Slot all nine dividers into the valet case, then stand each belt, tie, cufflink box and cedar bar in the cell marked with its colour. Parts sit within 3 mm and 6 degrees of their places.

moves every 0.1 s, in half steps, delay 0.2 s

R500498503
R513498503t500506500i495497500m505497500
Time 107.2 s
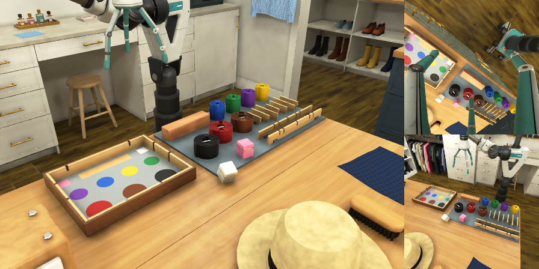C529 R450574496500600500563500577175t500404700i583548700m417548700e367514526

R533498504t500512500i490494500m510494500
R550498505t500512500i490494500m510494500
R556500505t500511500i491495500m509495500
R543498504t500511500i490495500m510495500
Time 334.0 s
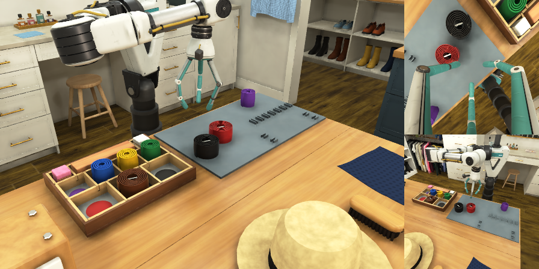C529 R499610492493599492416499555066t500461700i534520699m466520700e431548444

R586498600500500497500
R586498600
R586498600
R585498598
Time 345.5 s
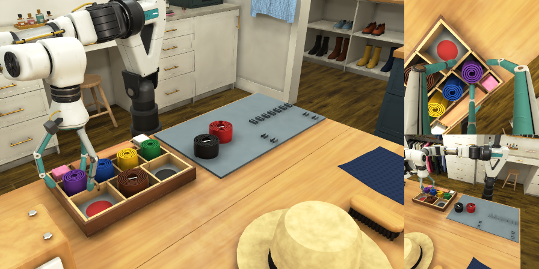C529 R425623412493599492416498555084t500451700i543525699m460524699e355561466

R514442511500504500500m499500500
R538430523501512498500m503499500
R568436540503522500500m504499500
R593454554506532499500m503499500
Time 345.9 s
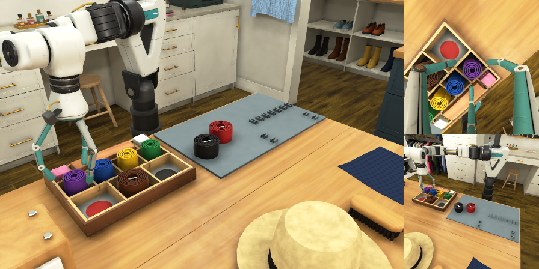C529 R426616413493599492417499556089t500451700i543525699m454526700e356561465

R607472562508540499500
R614486566510544500500
R614494566511544499500
R614496566511544499500e580476460
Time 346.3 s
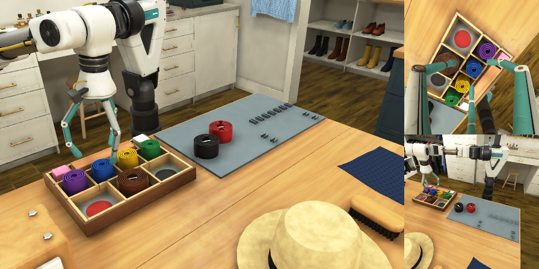C529 R442609422492600497430497572086t500451700i543525699m457525700e366557458

R613496567510546498500
R613498567510546498500
R613500567510546498500
R614498566510546498500
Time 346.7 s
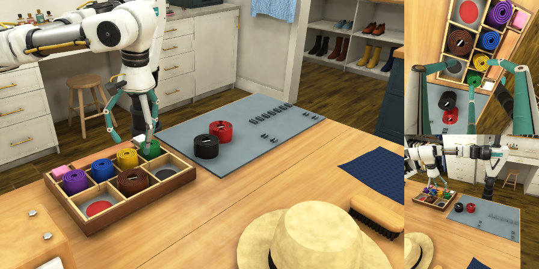C529 R463608434493600505453492588086t500451700i543525699m457525700e381553450

R613498567508546499500
R613502567508544499500
R610508565510542498500
R603518561508538496500
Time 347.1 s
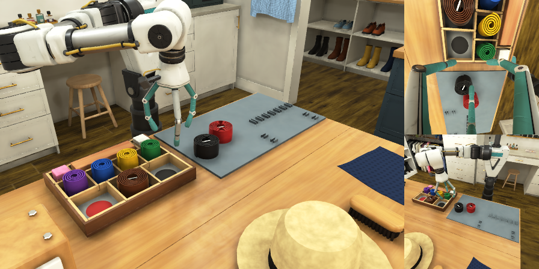C529 R484609447496599513479487597086t500451700i543525699m457525700e397551445

R582530552505528497500e556482495
R553540533e533484498
R524534518501506498500
R506522508
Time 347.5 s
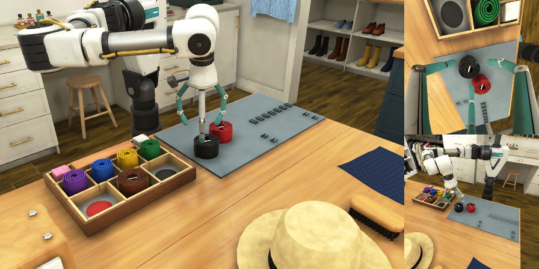C529 R501613457499598518500482598086t500451700i543525699m457525700e412551443

hold
hold
hold
hold
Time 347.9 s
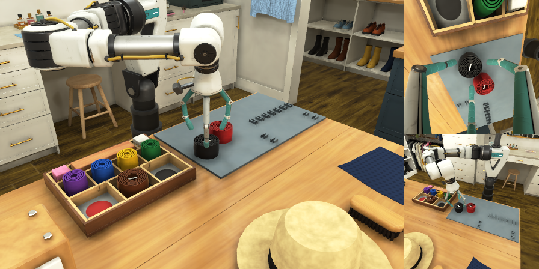C529 R503617458500598518501482598086t500451700i543525699m457525700e414550443

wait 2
R500514503500508500500
R500530503500514500500
R500540503
R500538503
R500524503
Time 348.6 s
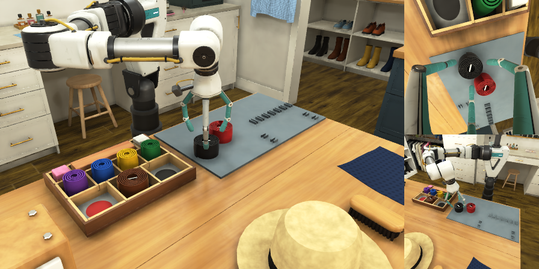C529 R503618458501598518503482598086t500451700i543525699m457525700e414551443

hold
hold
hold
Rt500503500i497499500m502499500
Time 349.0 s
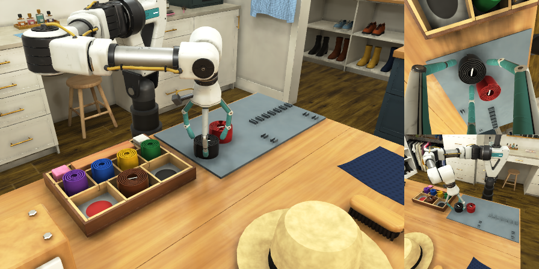C529 R504625458501598518507482598086t500451700i543525699m457525700e414553443

Rt500505500i496498500m504497500
Rt500505500i496498500
Rt500505500i496497500m504497500
Rt500505500i496497500m505498500
Rt500505500i496498500m505498500
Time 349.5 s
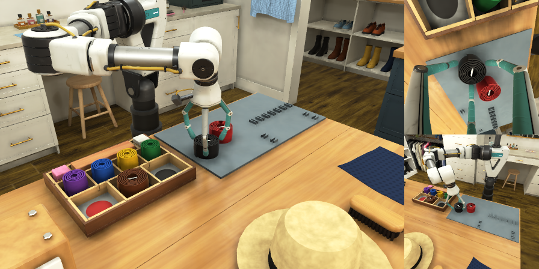C529 R504625458501598518507482598077t500456700i539523699m461522700e414553443

Rt500501500i498499500m502499500
Rt500505499i492496499m507495499
Rt500509499i487492498m512492498
Rt500512498i485491497m515491497
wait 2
R499478502
R494458498
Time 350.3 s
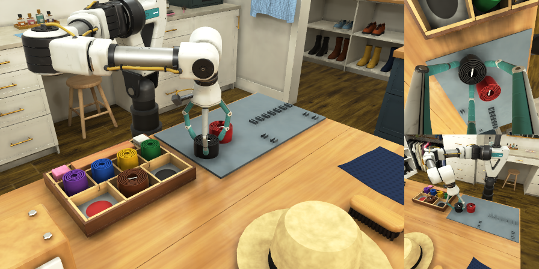C529 R504625458501598518507482598071t500459699i537522699m463521700e414553443

R481434485
R466426469
R445436447
R428456430
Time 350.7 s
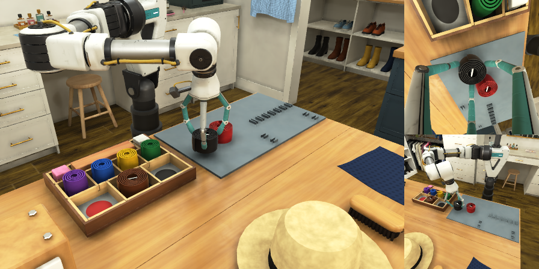C529 R502619457501598518507482598071t500459699i537522699m463521700e412551443

R418474420500498500500
R417488419
R419498423e443504510
R428504430499498502500e451504512
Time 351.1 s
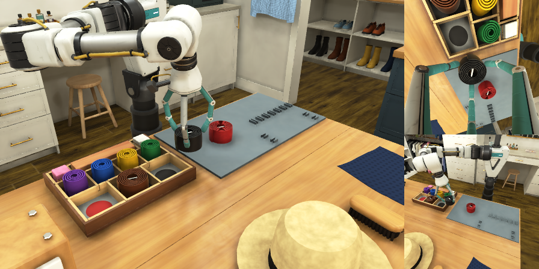C529 R490610443502598518506481598071t500459699i537522699m463521700e402550444

R445512450e465504508
R467520470
R485516487
hold
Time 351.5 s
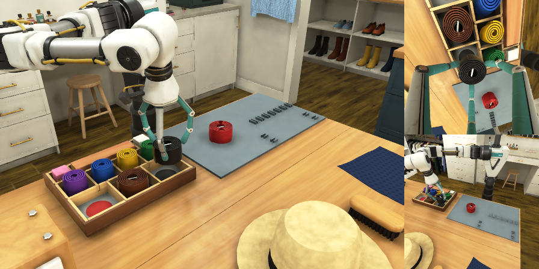C529 R478612431501598519505481598071t500459699i537522699m463521700e393551446

hold
hold
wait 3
R500504503
R499514502
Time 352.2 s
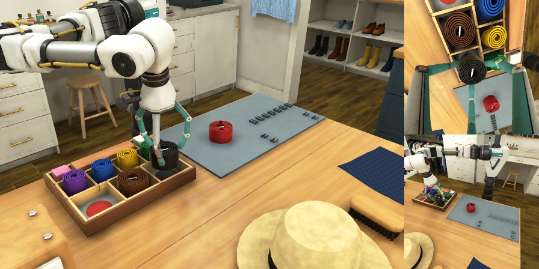C529 R476614429501598518506482598071t500459699i537522699m463521700e392552446

R499524502i486490497m514491497
R497530503498500499500
R497532503
R497532503
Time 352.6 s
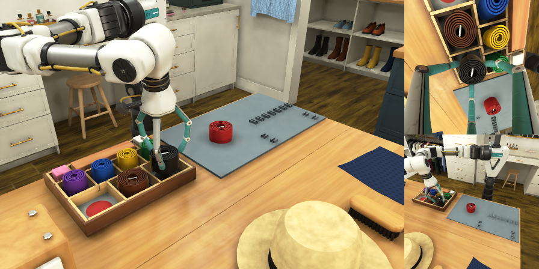C529 R477617429501598518505482598071t500459699i537521699m464521699e392552446

R499524502
R500516503
hold
R499502504
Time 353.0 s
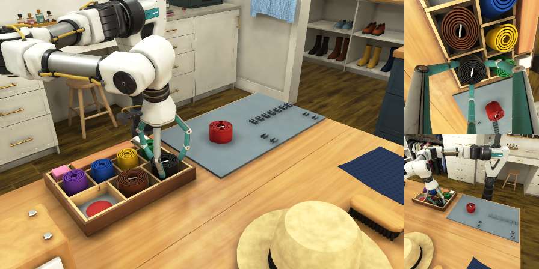C529 R476623429501598518505482598071t500459699i537521699m464521699e391554446

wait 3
Rt500505499i493496499m507496499
Rt500501500i500500501m500500501
Rt500499500i501500500m499501500
Rt500499500i501501500m499501500
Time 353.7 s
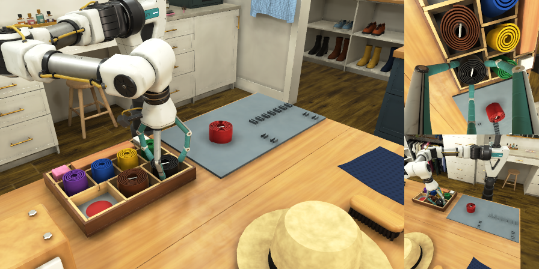C529 R476624429501598518505482598074t500457699i538522700m462522700e391554446

Rt500498500i502501499m499501499
R500496503t500497500i502501500m498501500
Rt500494500i504502500m496502500
Rm496502500
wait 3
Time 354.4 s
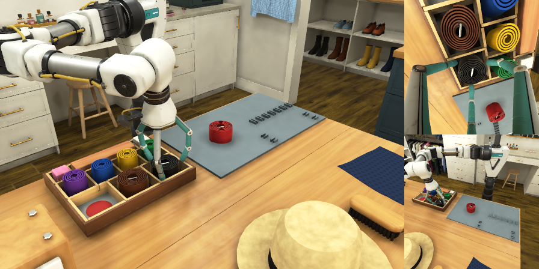C529 R476624429501598518505482598083t500452699i542524699m458524700e391554446

R500496503t500497500
R499494502
R499492502t500497501
R499482502
R499464504
R504446511500496500500
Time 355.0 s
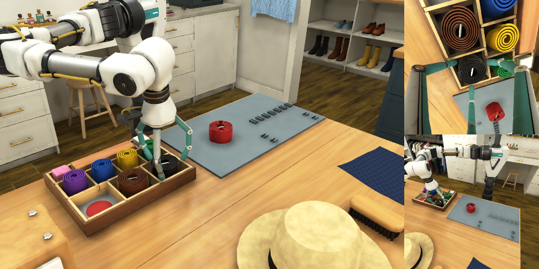C529 R476623429501598518505482598086t500450700i542524699m457525699e391554446

R515432523500488500500t500501499
R526438534499478502500
R532454542499468502500
R536470548499460502500
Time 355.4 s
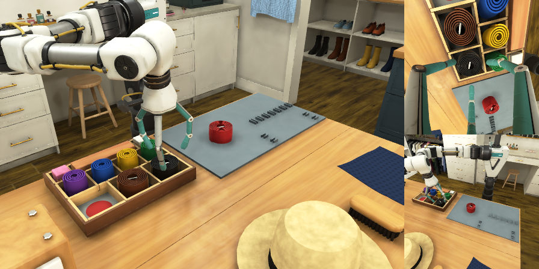C529 R478614431501598518501482598086t500450700i542524699m457525699e392553446

R537480549500456500500
R537486549500456500500e542488490
R537492549500456500500e539486493
R537492549500456500500
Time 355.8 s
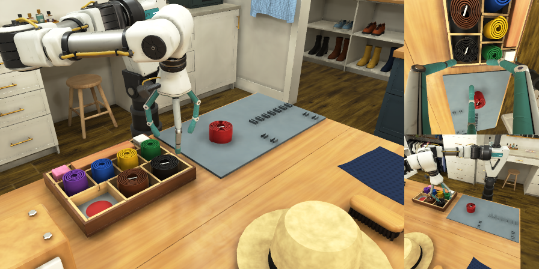C529 R484609439496599517477483596086t500450699i542524699m457525699e399550444

R537494549500456500500
R539496550500456500500
R537498549500456500500
R536498551502456501500
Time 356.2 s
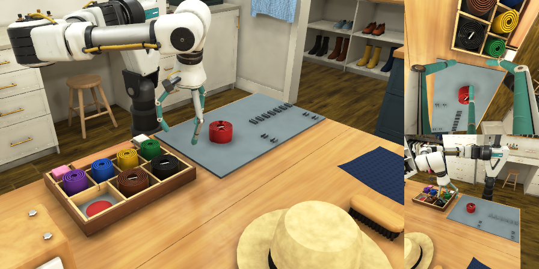C529 R490608447491599515452483586086t500450699i542524699m457525699e407548443

R536496551502456501500
R536496551500456500500
R536498551500456500500
R536498551500456500500
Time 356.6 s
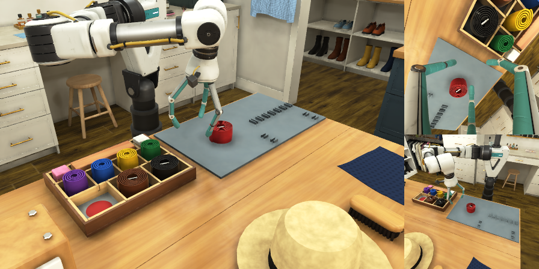C529 R497608456487598512430482569086t500450699i542524699m457525699e417547443

R537500549500456500500
R537500549501456498500
R536502551501456498500e545492506
R536502551500456500500
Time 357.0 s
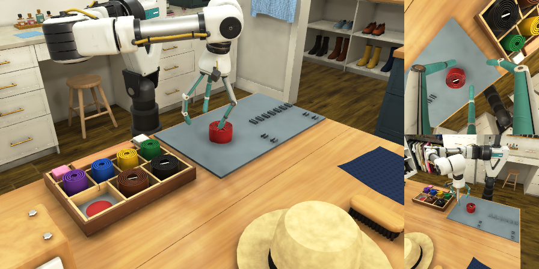C529 R503609464484598508414482548086t500450699i542524699m457525699e426546443

R536504551500456500500
R536510551500458500500
R538516552500460500500
R533524545500470500500
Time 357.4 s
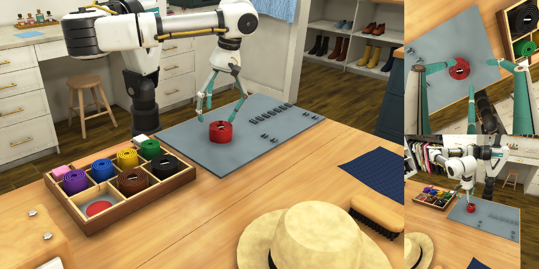C529 R509609471482598504405482525086t500450699i542524699m457525699e436544445

R522536533
R510534519
R504522508500498497500
hold
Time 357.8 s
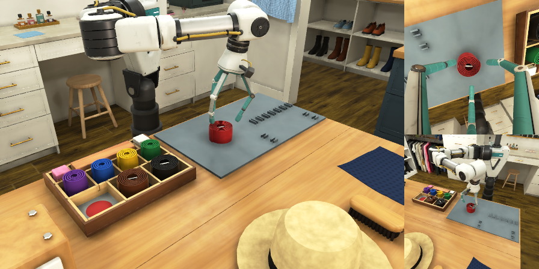C529 R515615479481598501402481506086t500450699i542524699m457525699e445546447

hold
hold
hold
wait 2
R499514504
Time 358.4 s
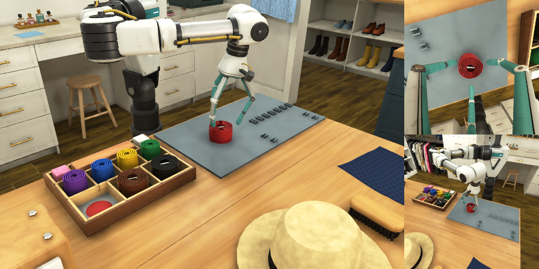C529 R515617479483598501402483505086t500450699i542524699m457525699e445547447

R497530503
R497542503
R499538502
R499524504
hold
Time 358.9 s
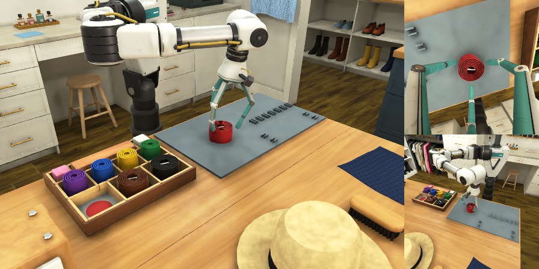C529 R515621479483598501402483505086t500450699i542524699m457525699e445549447

R500500503
hold
hold
Rt500505500i496498500m504497500
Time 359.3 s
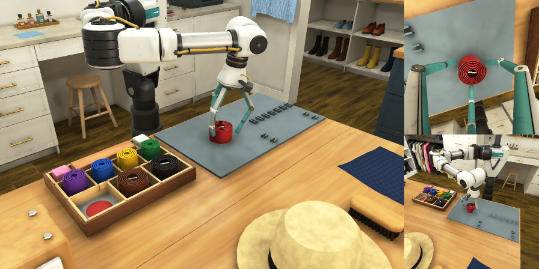C529 R515625479483598501402483505086t500450699i542524699m457525699e445551447

hold
Rt500505500i496498500m504498500
Rt500505500i496498500m504498500
Rt500505500i496498500m504498500
Rt500505500i496498500m504498500
Rt500502500
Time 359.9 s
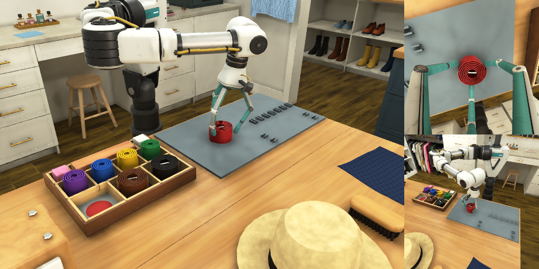C529 R515625479483598501402483505074t500458699i537522700m462522700e445551447

Rt500506499i491494498m510494498
Rt500511498i485491497m515491497
Rm515491497
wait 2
R497476503
R494452498
R481424485
R464410468e457462493
R444418446
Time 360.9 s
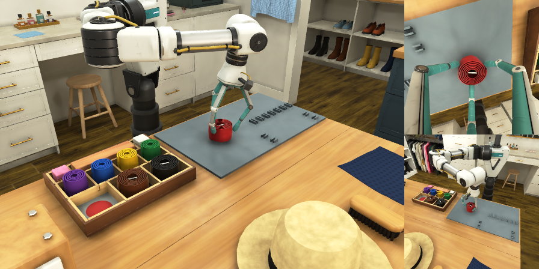C529 R515622479483598501402483505071t500459699i536521699m463522699e445549447

R426438426
R415462414
R410478408
R410488408
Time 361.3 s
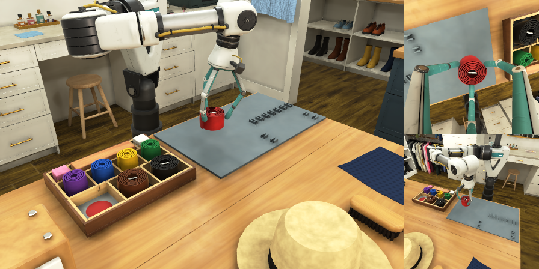C529 R506608470483599501402483505071t500459699i536521699m463522699e434544445

R410494408
R410496408
R410496408e410510509
R410496408e415508513
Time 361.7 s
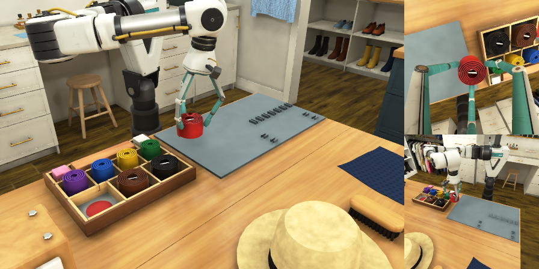C529 R493606455483599501402483505071t500459699i536521699m463522699e415546443

R410496408
R410496408
R410494408
R409496409
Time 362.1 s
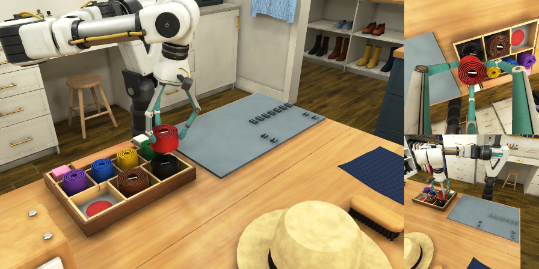C529 R475606435483599501402483505071t500459699i536521699m463522699e400548445

R409496409
R410498408
R410500408
R415510414
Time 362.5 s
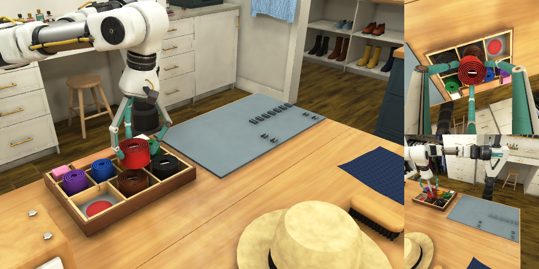C529 R458606417483599501402483505071t500459699i536521699m463522699e388550447

R425520425
R451534452
R478542479
R494532498
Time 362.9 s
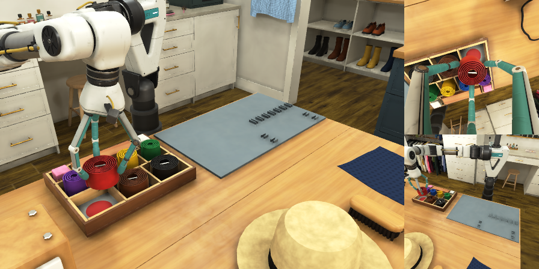C529 R443608401483599502402483505071t500459699i536521699m463522699e383552449

hold
hold
hold
hold
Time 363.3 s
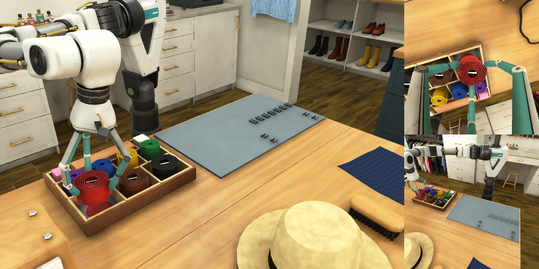C529 R440614398483598501402483505071t500459699i536521699m463522699e381554450

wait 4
R501494506
hold
hold
hold
R502504504
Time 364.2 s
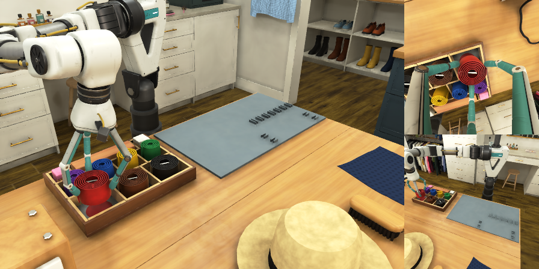C529 R441614398483598501402483505071t500459699i536521699m463522699e381554450

R505512504498502499500
R505524504
R502530504
R499532504
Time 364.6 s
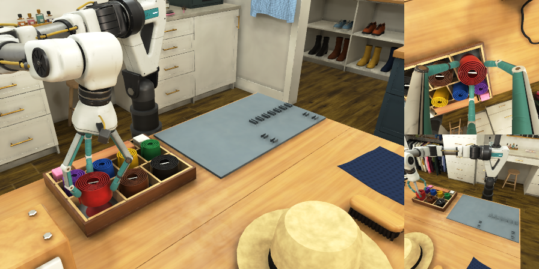C529 R441616398483599500402483506071t500459699i536521699m463521699e381554450

R499530504
R499524504
R500516503
hold
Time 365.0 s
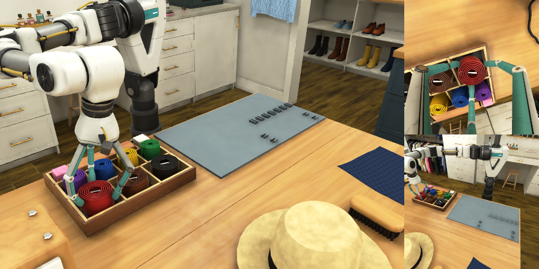C529 R441622398483599500402483506071t500459699i536521699m463522699e380555450

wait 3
R499496504t500505499i493496499m507495499
Rt500499500i500500501m500500501
Ri501500500m499501500
Rt500499500i501501500m499501500
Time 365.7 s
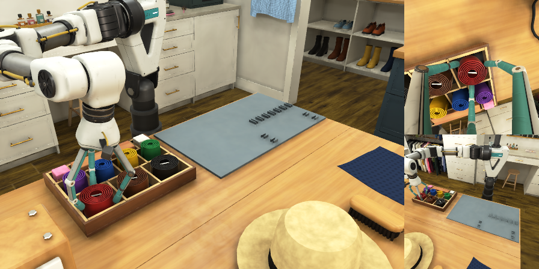C529 R441624398483599500402483506072t500459699i536521699m463521699e380555450

Rt500498500i502501499m498501499
R500496503t500497500i502501500m498501500
Rt500494500i504502500m496502500
hold
hold
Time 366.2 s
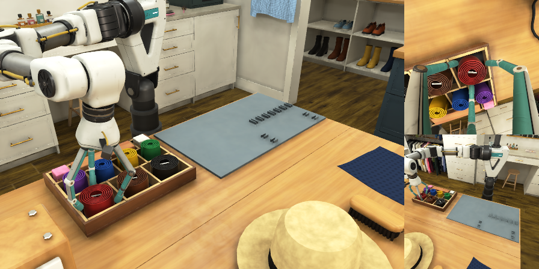C529 R441624398483599500402483506079t500455699i540523699m460523699e380555450

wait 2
R500494503
hold
R500492503t500500501
R499484504
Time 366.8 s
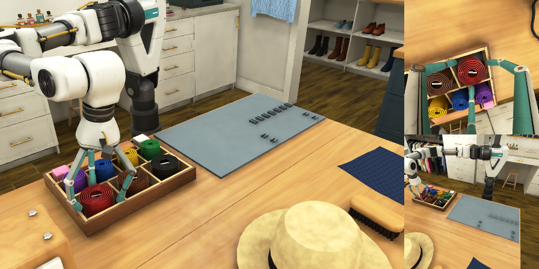C529 R441624398483599500402483506085t500451699i542525699m458525699e380555450

R499468504
R499444504
R499420504
R500406503
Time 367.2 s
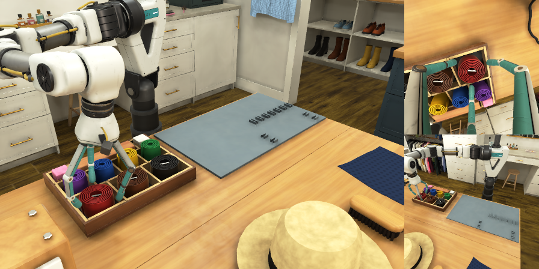C529 R441620398483599500402483506085t500451700i542525699m458525699e380555450

R500400503
R500410503
R499428504
R499450504
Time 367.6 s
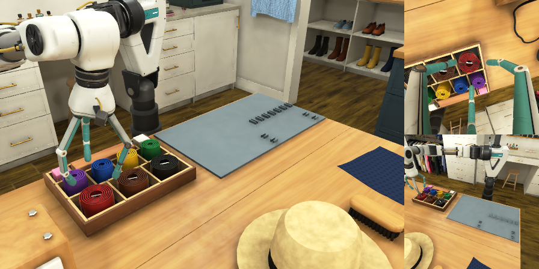C529 R441604398484599500402484506085t500451700i542525699m458525699e382553449

hold
R500488503
hold
hold
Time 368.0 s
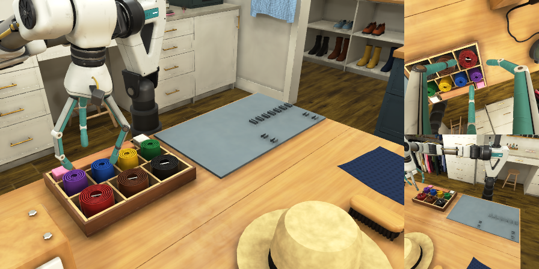C529 R441597398483599500402483506085t500451700i542525699m458525699e384551449

hold
hold
hold
hold
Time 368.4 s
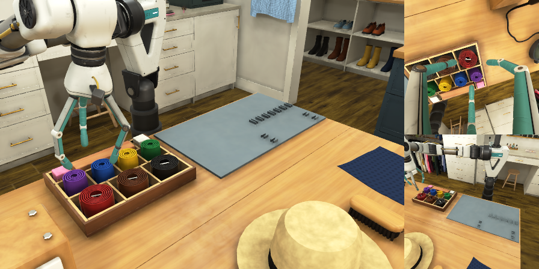C529 R441597398483599500402483506085t500451700i542525699m458525699e384551449

hold
hold
hold
hold
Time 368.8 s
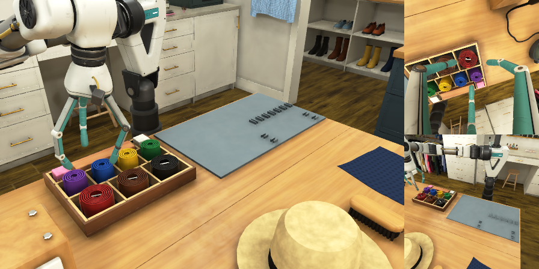C529 R441597398483599500402483506085t500451700i542525699m458525699e384551449

done
